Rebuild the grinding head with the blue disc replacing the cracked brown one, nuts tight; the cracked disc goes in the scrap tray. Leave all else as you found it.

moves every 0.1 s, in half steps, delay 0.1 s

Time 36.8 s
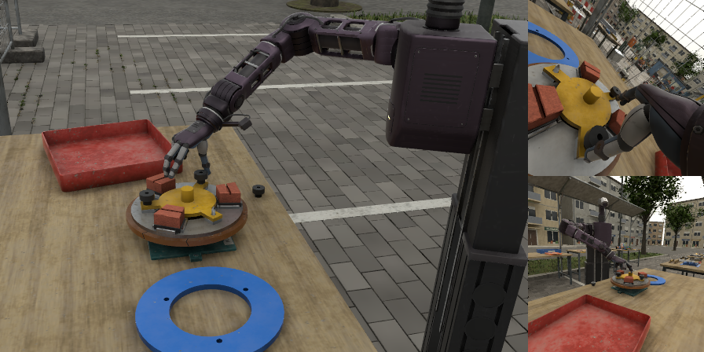C524 R460628536484597482435475428081t521485600i520590604m506589605r492534556l482533550e523563605

R487500457
R509498451
R531498461t505505502
R544498476t509501501
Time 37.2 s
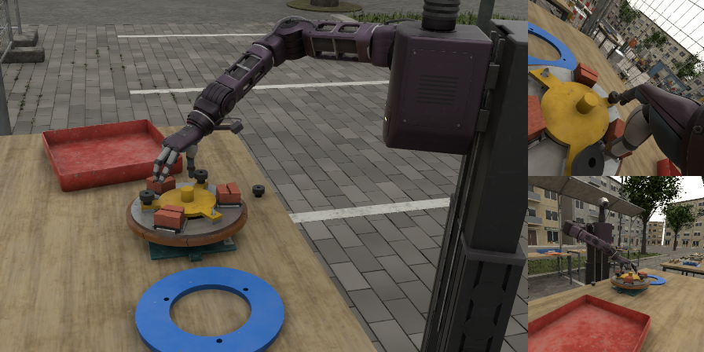C524 R458629529483597482436475427081t507494603i520590604m506589605r492534556l482533550e520564600

R543498502
R532498521t504495498
R511500534t500495498
R492502536t495495498
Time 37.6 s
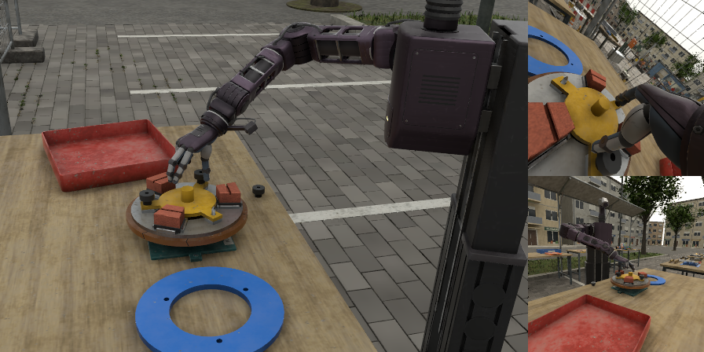C524 R465628530483597481436475428080t519497604i520590604m506589605r492534556l482533550e523569605

R475502530t495495499
R460500519t493499500
R458500496t495505502e475480469
R466498473t495508503e480498471
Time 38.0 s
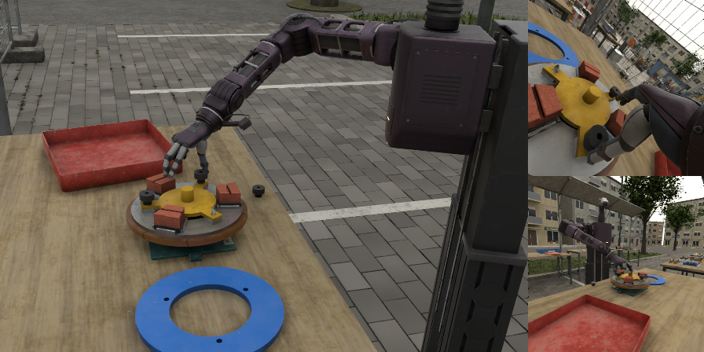C524 R460628536484597482435475428081t517485600i520590604m506589605r492534556l482533550e523563605

R491498458t500508503e486508478
R512498455t500508502
R530500463t507505501
R542498475t509502501
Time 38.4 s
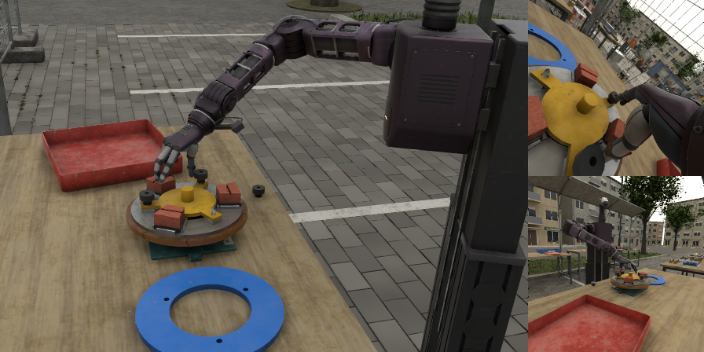C524 R458628529483597482436475427081t506495603i520590604m506589605r492534556l482533550e520564600

R541498501t507497499
R530498521t501497499
R510500531t501497499
R491500533t498498500
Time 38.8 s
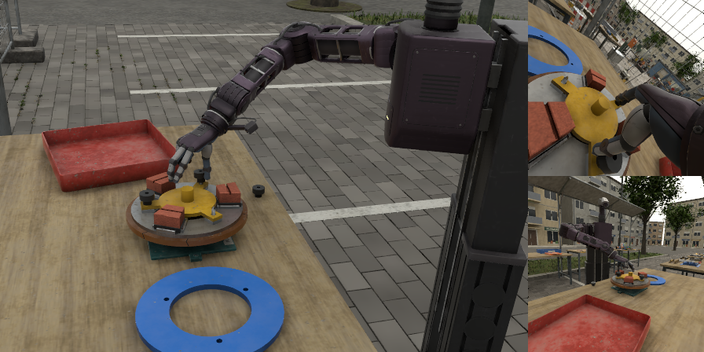C524 R465628530483597481436475428081t517494603i520590604m506589605r492534556l482533550e524568605

R472500527t499499500
R460500515t496503501
R459500492t499505502e479482473
R471498473
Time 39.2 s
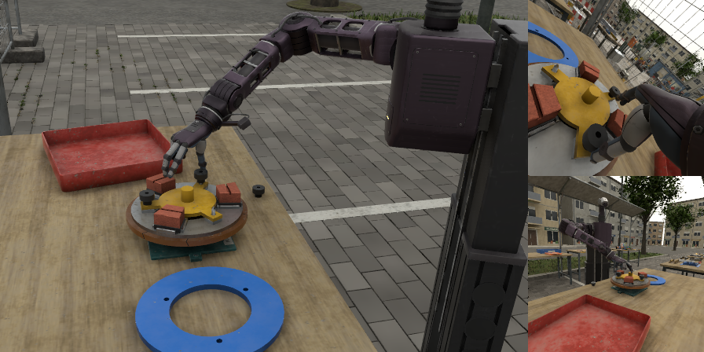C524 R460628536484597481435475428081t514488601i520590604m506589605r492534556l482533550e523563605

R492498461t503504501
R511498457500500500500t504503501
R531500466t504500500
R542500480t505497499
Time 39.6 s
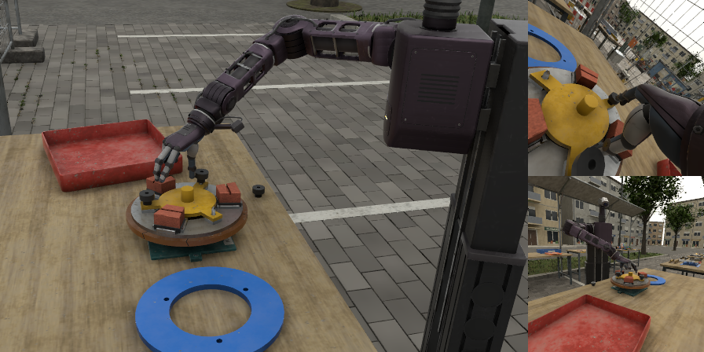C524 R458628529484597482436476427081t513496604i520590604m506589605r492534556l482533550e520564600

R541498501t502497499
R535498519t499498499
R515500538t500497500
R498498547t496497500
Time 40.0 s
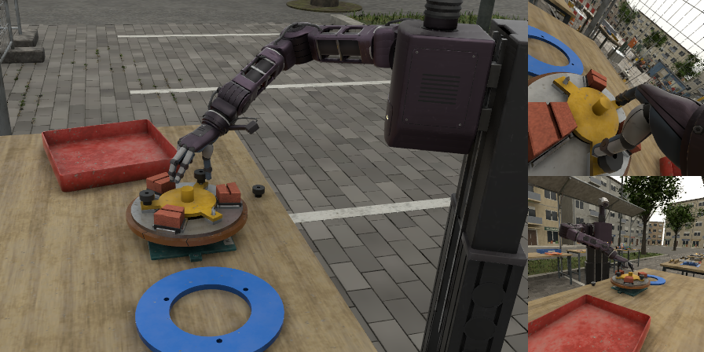C524 R466628531484597481435475428081t516494603i520590604m506589605r492534556l482533550e524568605

R493498534t497496500
Rt499498500
hold
hold
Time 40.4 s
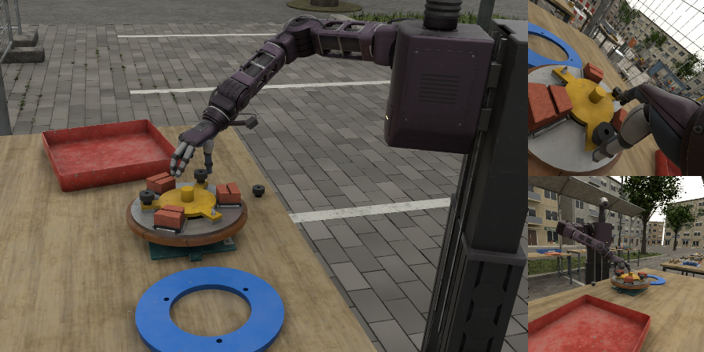C524 R465628537484597481436475428081t514490603i520590604m506589605r492534556l482533550e526565608

hold
hold
R503500497t499500500
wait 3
R509502504508500493500t499516501i500488501m500488500e494478495
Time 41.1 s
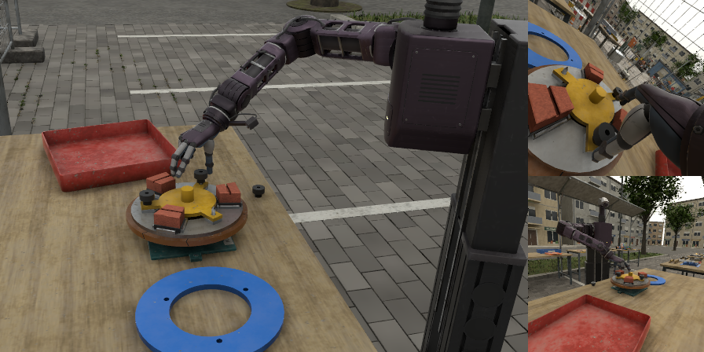C524 R465628537484597481436475428081t513490603i520590604m506589605r492534556l482533550e526565608

R517508510517500486500t499517501
R517508510521500483500t500515501i500487500m500488500
R512506508519500482500t500513500i500489500m500488500
R508504506516500485500t500514500i500488500m500488500
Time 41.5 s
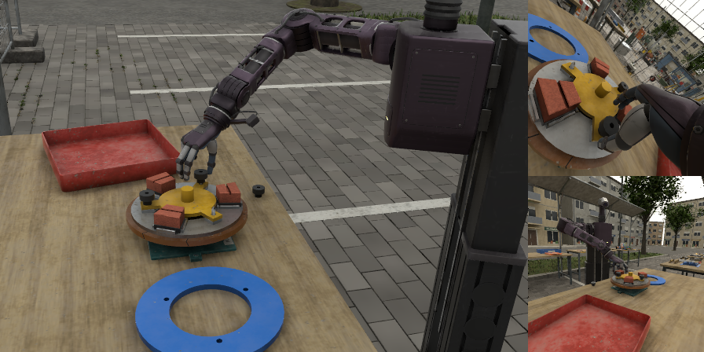C524 R468630539492599491434488426060t512505604i520577605m506578605r492534556l482533550e524560607

R505502503512500488500t500515500i500488500m500488500e490476484
Rt500511500i500488500m500488500
Rt500502500i500491500m500491500
R502498496502500501500t500501499i500500499m500500499r500500499
